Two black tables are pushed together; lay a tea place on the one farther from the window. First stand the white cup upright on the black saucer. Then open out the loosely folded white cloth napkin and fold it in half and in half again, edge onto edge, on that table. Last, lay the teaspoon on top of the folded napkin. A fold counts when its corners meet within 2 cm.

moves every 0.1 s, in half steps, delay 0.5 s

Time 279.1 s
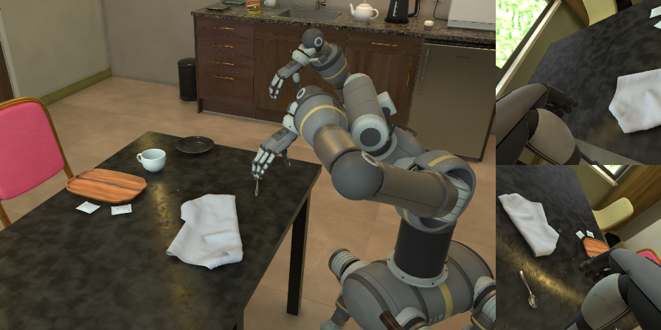C528 R536633631501600500410501457081t513490603i518589604m503590605r489590602l476588586e602650657 L518642517500600500590500543080t513510603i518411604m503410605r489410602l476412586e554608450

hold
Rt500499500i500502500
Rt500493497i500508496m500505498r500502499
Rt498486492i500515491m500512493r500508496l500504497
Rt500483489i500518488m500516490r500515490l499508494
Rt498486489i500515489m500515489r500516489l498514487
Ri500511491m500510492r500510492l498515485
Ri500508492r500507494
Ri500506494
Rt501500499i500504495
R496502500i501503496
R482508501t502500499i501502496l499502497
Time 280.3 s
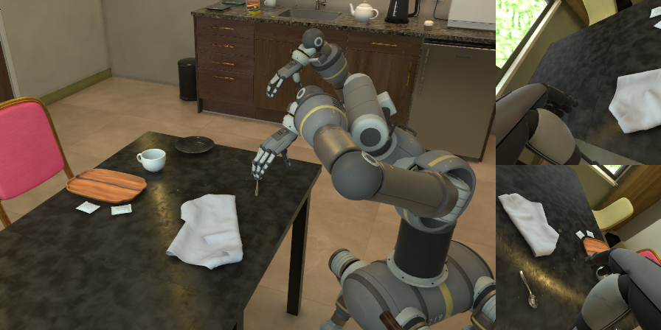C528 R536633631501600500410501457081t511470590i517607595m503609593r489607591l475599576e602650657 L518642517500600500590500543080t513510603i518411604m503410605r489410602l476412586e554608450

R464514504
R439524507499502502500
R419534507i500499500
R410538508
R407538509499500502500e452498510
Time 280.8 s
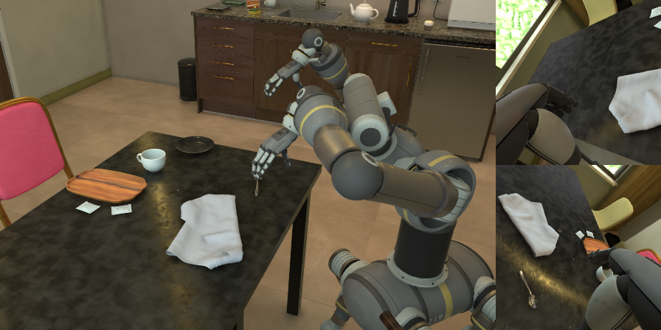C528 R534634631500600500410500457081t511469589i518612591m503611591r489611588l475603572e601650657 L518642517500600500590500543080t513510603i518411604m503410605r489410602l476412586e554608449

R406538508498502504500e449500509
R406538508e445496507
R407538509501502503500
R407538509500502504500
R407538509
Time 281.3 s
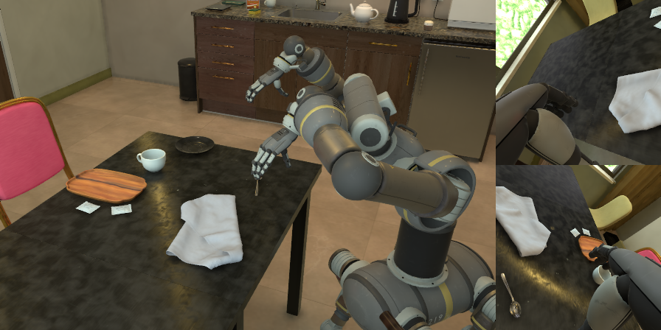C528 R513642634500600499409500458081t512469588i518611590m503611591r489611588l475604572e590649660 L518642517500600500590500543080t513510603i518411604m503410605r489410602l476412586e554608449

R405538510
R405538510499502502500e434496496
R407536509498502504500e431498493
R407536509e433498489
R407538509501502503500
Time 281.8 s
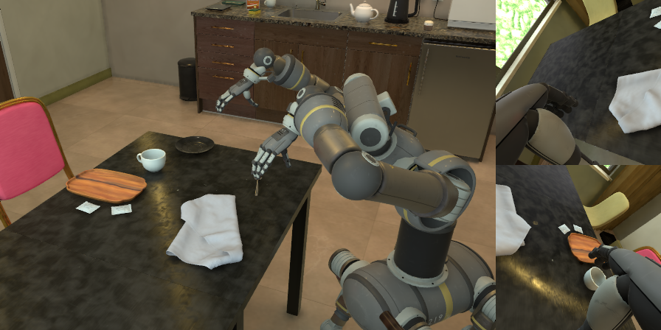C528 R489652636498600499409497459081t512469588i518610590m503611591r489611588l474604572e575646661 L518642517500600500590500543080t513510603i518411604m503410605r489410602l476412586e555608449

R406540508501502503500
R407538509498502504500
R407538509
R407542509
R410548508501502503500
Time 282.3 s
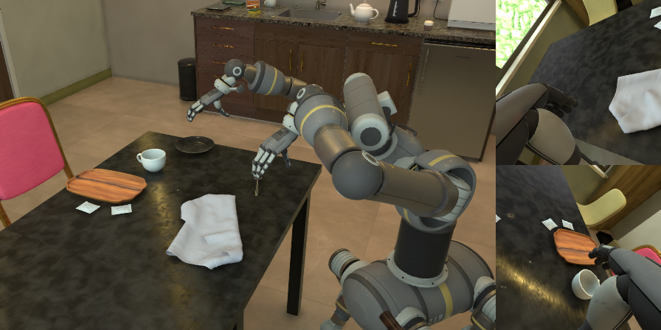C528 R463663639496600498408496460081t512469588i518610590m503611591r489611588l474604571e556645659 L518642517500600500590500543080t513510603i518411604m503410605r489410602l476412586e554608449

R414550508
R419552507
R426552506
R446540505
R467524506
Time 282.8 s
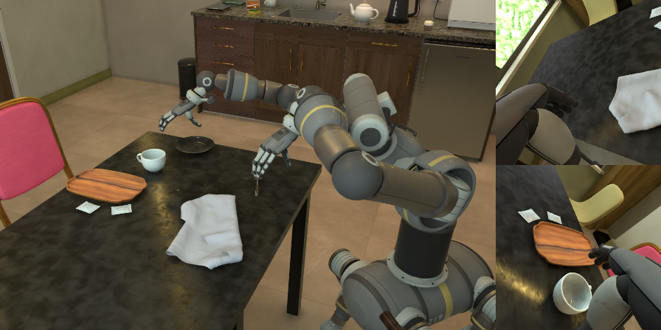C528 R434675641495600497408494461081t512469588i518610590m503611591r489611588l474604571e534643650 L518642517500600500590500543080t513510603i518411604m503410605r489410602l476412586e554608449

hold
R497502501
hold
hold
R489518495t500502503i500497503m500497502r500498502l501497503
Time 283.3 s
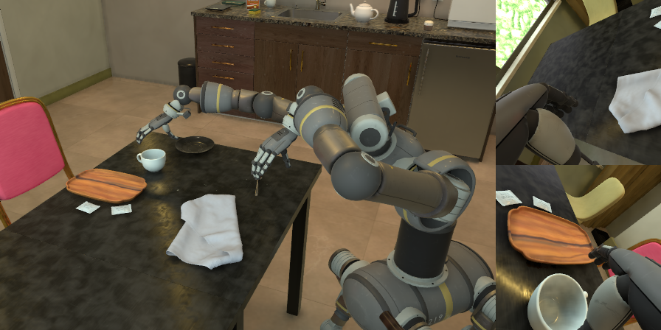C528 R417687643494600497408494462081t512469588i518610590m503611591r489611588l474605570e516646636 L518642517500600500590500543080t513510603i518411604m503410605r489410602l476412586e554608449

R481538494t500504505i500494504m500495504r500495504l501497504
R483550493i500499501m500499501
R490548498t500503502i500498501m500499500
R496540500499500502500t500499498i500499501m500498501r500500501
R498536499t500501500i500499500m500499500r500500501
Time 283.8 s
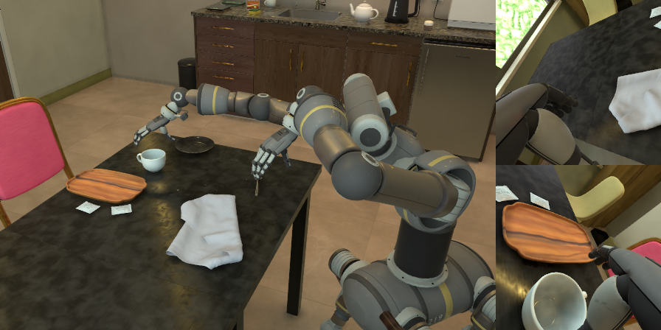C528 R416690642494600498408493462081t512470590i518609591m503609592r489610589l475602573e514646634 L518642517500600500590500544080t513510603i518411604m503410605r489410602l476412586e554608449

R498522499t500503502i500497502m500499501
Rt500506504i500496502m500499501r500495503l501497503
Rt500503502i500498502r500495503
Rt500502502i500498501m500498501r500495503l501497503
Rt500502501l500498502
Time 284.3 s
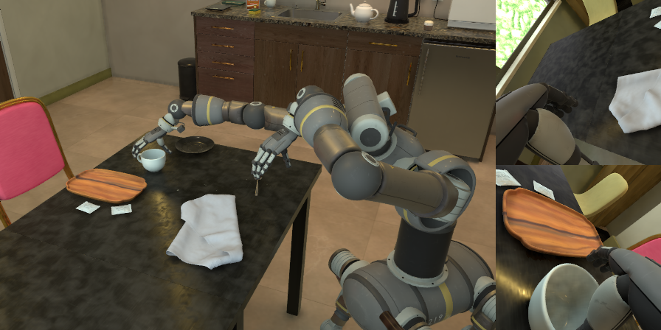C528 R414701642493600497408493462081t512472592i518606593m503606594r489607592l475601574e509652628 L518642517500600500590500543080t513510603i518411604m503410605r489410602l476412586e554608449

Rt500503502i500498501m500498501l500498502
Rt500503502i500498501r500499501
Rt500501501i500499501
Rt500502501i500499501m500499501r500499501l500499501
Rt500503502i500497502m500498502r500498501l500498501
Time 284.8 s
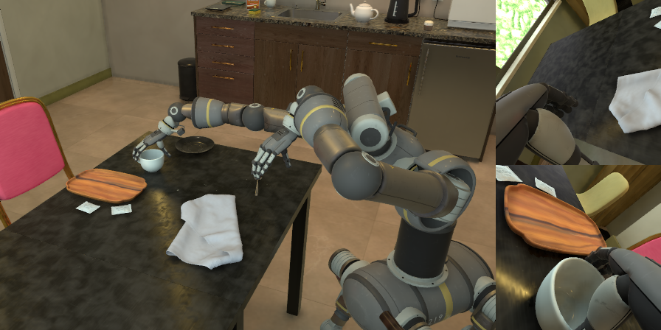C528 R413702642493600497408493462081t512477595i518602595m503604595r490601596l476598578e509652627 L518642517500600500590500543080t513510603i518411604m503410605r489410602l476412586e554608449

Rt500498499i500502499m500500501
Rt500501501i500500501m500498502r500496503l500496503
Rt500502502i500498502m500496504r500496503l500495504
Rm500495503r500495503l500495504
Rt500503501i500495503m500494503r500494503l500496503
Rt500503501i500501500m500494503r500494502l500496503
Ri500501499r500495501
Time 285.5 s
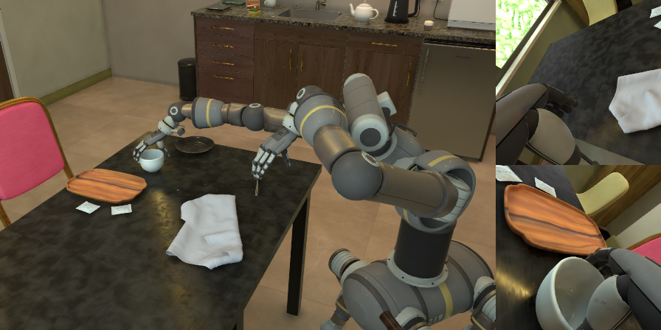C528 R413702642493600497408493462081t512480598i518601597m503602598r490597599l476593582e509652627 L518642517500600500590500544080t513510603i518411604m503410605r489410602l476412586e554608449

Rt500503502m500496503r500495500l500497502
Rt500498499m500496502r500499500l500497502
Ri500501500m500495502l501496502
Ri500501500m500495501
Rm500495500l500496502
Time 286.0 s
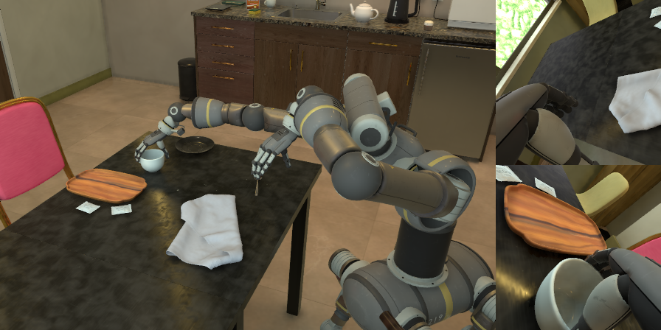C528 R413701642493600497408493462081t512484600i518598599m503594603r490589602l476587586e509652627 L518642517500600500590500544080t513510603i518411604m503410605r489410602l476412586e554608449

Rm500499500
Rt500508503i500496502l500504498
Rt500515505i500492503m500498501r500499501l500506497
Rt500512504m500496501l500504498
Rt500509502i500494502m500492501r500498501
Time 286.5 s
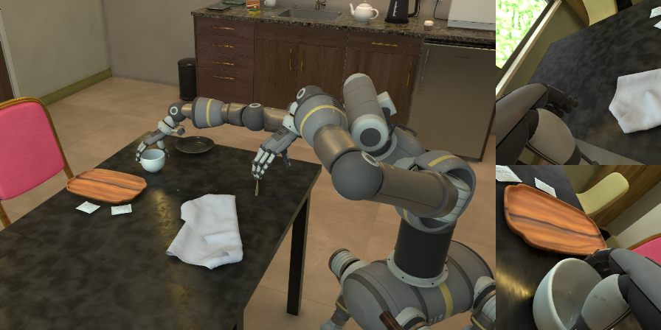C528 R413701642493600497408493462081t512482599i518600598m503587605r490588602l477582589e509652627 L518642517500600500590500544080t513510603i518411604m503410605r489410602l476412586e554608449

Rt500509502m500490501
Rt499509502i499494503m500489501r500497501
Rt498509502i499493503
Rt498510502m501488501
hold
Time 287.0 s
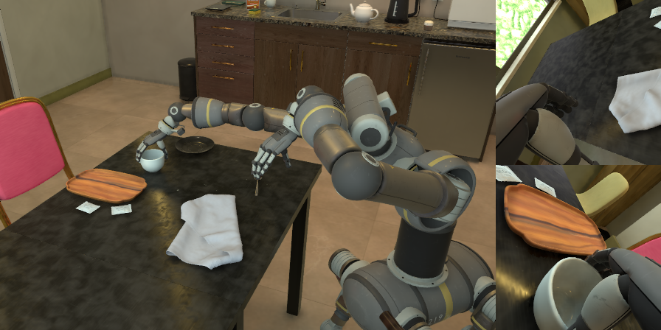C528 R414701642493600497408493462081t513491603i518594600m503590605r489588602l477587586e509652627 L518642517500600500590500544080t513510603i518411604m503410605r489410602l476412586e554608449

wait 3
R505480504t497509502i500492503r501497500
R509458510
R516440520e519466527
R525438528500502500500t498511502i499496501m501488500r501497501l500499501
R539454547500506500500
R549474564500508500500
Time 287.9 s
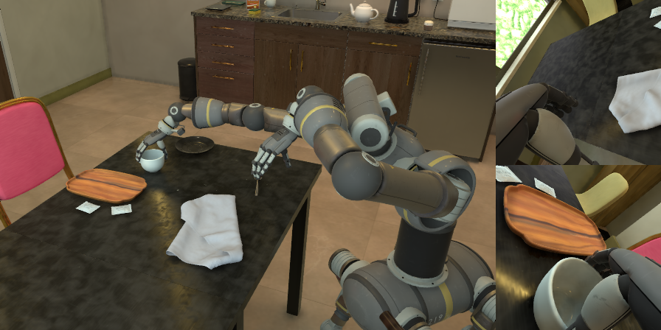C528 R414699643493600497408493462081t513491602i518593601m503589605r489587603l477587586e510652629 L517642517500600500590500544080t513510603i518411604m503410605r489410602l476412586e554608449

R556486573498508499500
R560494575498510499500
R561498577500510500500
R559500577500510500500t500511502i499498501m500488501r500498500
R553504570501508498500
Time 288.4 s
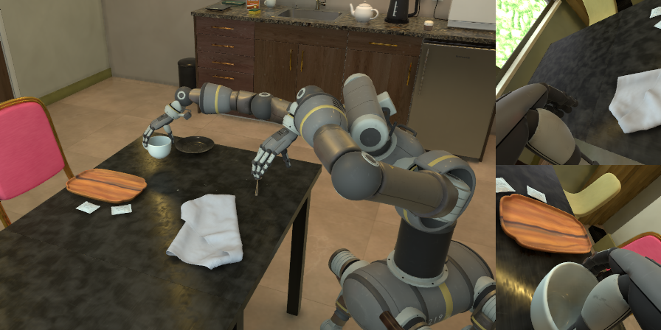C528 R424687655493600498406493466081t512490603i518590602m504588605r490586603l477586587e520645640 L518642517500600500590500543080t513510603i518411604m503410605r489410602l476412586e554608449

R548510561501506498500
R540516554500504500500
R535522545500504500500
R528524536t498510502r501497501
R521520526
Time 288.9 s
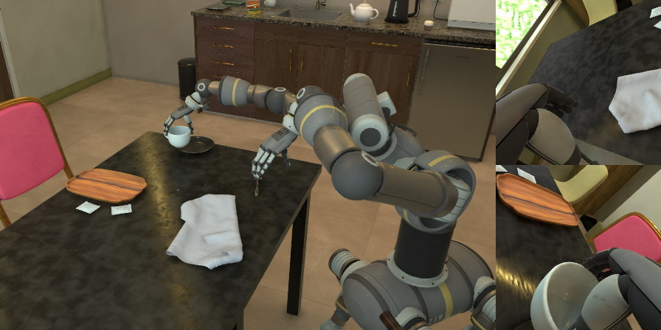C528 R438687673494600498404493474081t512490603i518591602m503588605r489586603l477586587e533645649 L518642517500600500590500544080t513510603i518411604m503410605r489410602l476412586e554608449

R511510515
hold
hold
hold
R498512499
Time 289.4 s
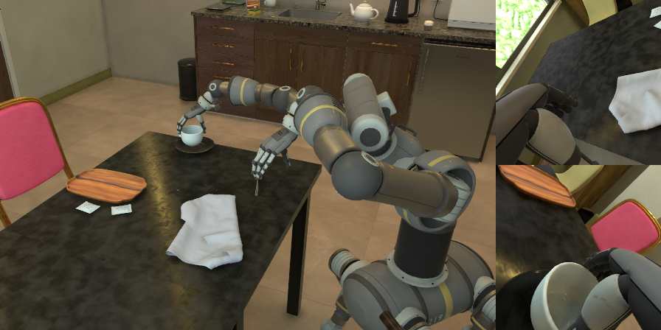C528 R447693685494600498403493476081t513490602i517590602m503587606r489585603l477586587e537645652 L518642517500600500590500543080t513510603i518411604m503410605r489410602l476412586e554608449

R498524499i500499500r501498500
R498524499
R498518499
R501512498
R501516498t499508502m501491501r500498500
Rt500502500i500499500m500497500r500499500
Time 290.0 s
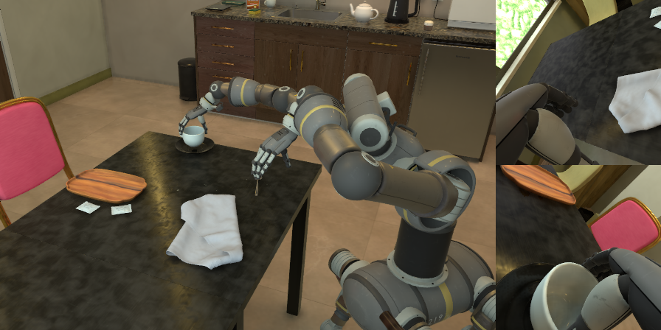C528 R448696685494600498403494476081t512490602i517590602m503587606r489585603l477586587e536645651 L518642517500600500590500543080t513510603i518411604m503410605r489410602l476412586e554608449

Rt501500500i500499500m500500501r500500501
Rt500499500i500501500m500500501l500501499
Rt500499500i500501500m500501500r500501500l500502499
Rt500499499i500501499
Rt500498498i500502498m500503498r500503499l500503498
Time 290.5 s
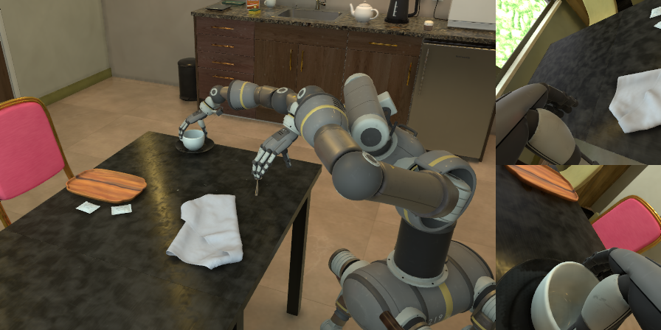C528 R448699685493600498403493477081t512490602i518591602m503588606r489586602l477586587e535646651 L518642517500600500590500543080t513510603i518411604m503410605r489410602l476412586e554608449

Rt500493496i500508494m500508494r500510495l500507495
Rt500488493i500513492m500512492r501513493l499511491
Rt498487491i500513491m500514490r501513492l498513489
Rt499493494r500509494
Rt500497497i500503498r500507495
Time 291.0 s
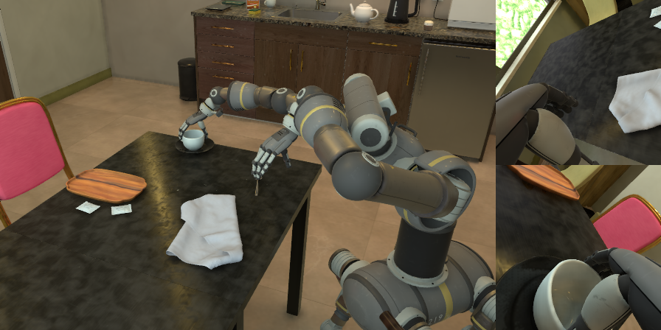C528 R448700685494600498403493476081t513487601i518594601m503590605r489588602l477588586e535646651 L518642517500600500590500544080t513510603i518411604m503410605r489410602l476412586e554608449

Ri500500501l499503497
Ri500498502l500502498
hold
hold
R499482502
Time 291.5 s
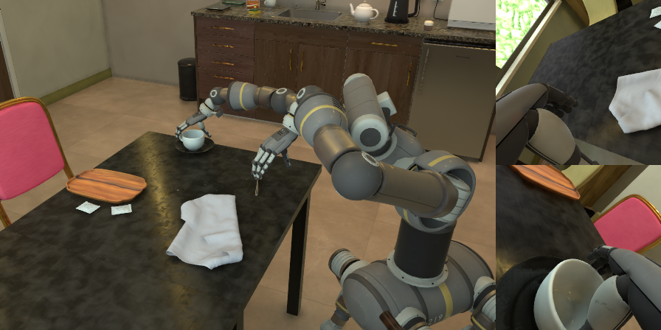C528 R447700685494600498403494476081t512472592i518609590m503606594r490604593l475601575e535646651 L518642517500600500590500543080t513510603i518411604m503410605r489410602l476412586e554608449

R499462502
R500448500
R500442500
R500450500
R502466501
R500484500
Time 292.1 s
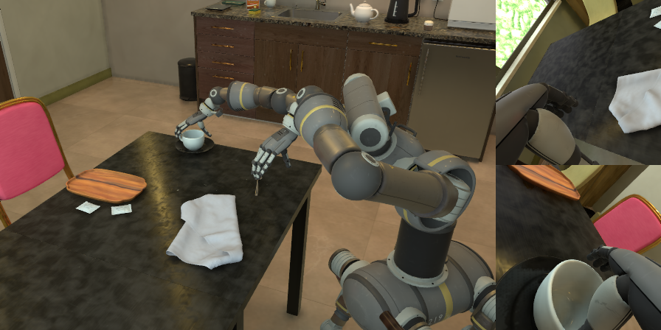C528 R447696685494600498403494476081t512472592i518607592m503607593r490607591l475603573e536645651 L518642517500600500590500543080t513510603i518411604m503410605r489410602l476412586e554608449

hold
hold
hold
hold
Rt501502502i500497503m500499501
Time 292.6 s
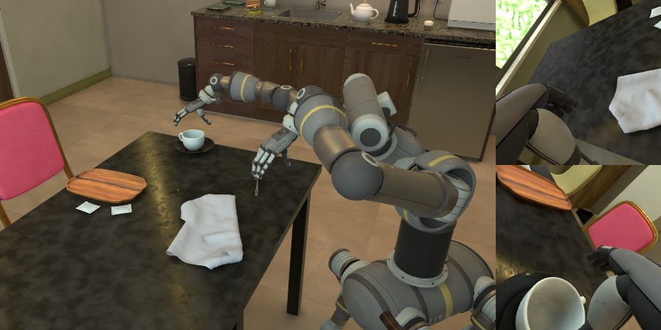C528 R448685685494600498403494476081t512472592i518607592m503607593r490607591l475603573e537644651 L518642517500600500590500543080t513510603i518411604m503410605r489410602l476412586e554608449

Rt501506506i500492507m500495504r500497502l500499501
Rt501512509i500487510m500489508r500492506l500495505
Rt502514509i500485509m500486510r500488509l501491508
Rt500512506m500488508r500487508l501490509
Rt499507503l500493507
Rr500494503
Rm500499500l501495503
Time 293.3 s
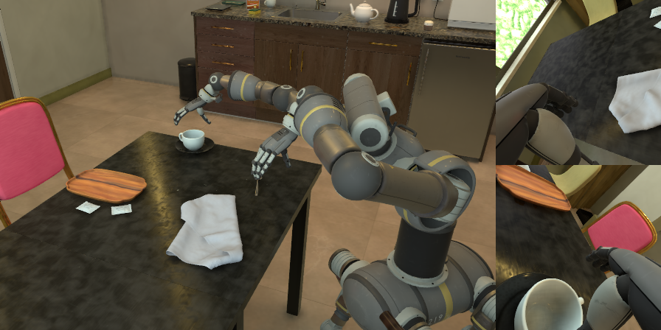C528 R447685685494600498403494476081t513476596i518602597m503604596r490606592l475602574e536644651 L518642517500600500590500543080t513510603i518411604m503410605r489410602l476412586e554608449

R501500498500498500500t500502501i500495502m500498500r500496501l501496502 Lt500499501i500502501m500502500r500502500l500501501
R501496483500492500500t500505501i500491501m500494499r500494500l500496502 L497500497497504501500t500495501i500505501m500505500r500505500l500504502
R503492462500484500500t500508501i500489501m500491500r500491500l500496502 L495500491497510503500t500492501i500508501m500508500r500508500l500506503
R505490441503476499500t500510501i500489500m500490500r499490500l500495502 L492502484493516506500t500492501m500505500r500505500l500506503
R503486425503468499500t500510500i500490499m500490500r499490500l500494503 L490502478491524507500t500494500i500504500m500505500r500505500l500504502
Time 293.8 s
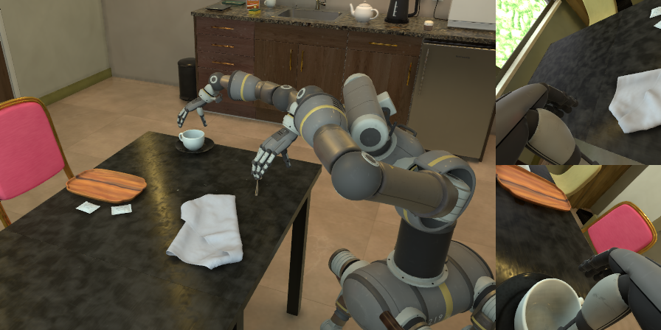C528 R447685685494600498403494476081t513489603i518589604m503590606r490590602l476588585e536644651 L518642517500600500590500543080t513510603i518411604m503410605r489410602l476412586e554608449

R503486421501464498500i500490500m500490500r500490500l499493502 L486502477490528509500t500495501m500502500r500504500l500500501
R503486421501464498500t500504499i500496500m500489500r500490500 L484502476487530510500t500482500i500509501m500506500l500501501e512524466
R505488422501466498500t500503499i500496500m500495500r500495500l500495500 L487502475487532510500t499500500i500501500m500502500e508538466
R505490422501466498500t500507500i500497500m500495500r500495500l500496500 L489502476487532510500t500493500i500504500m500503500e510538465
R504494424501464498500t500502500i500499500m500499500l500496500 L487502475487530510500t500509499i500497499m500499500e518524466
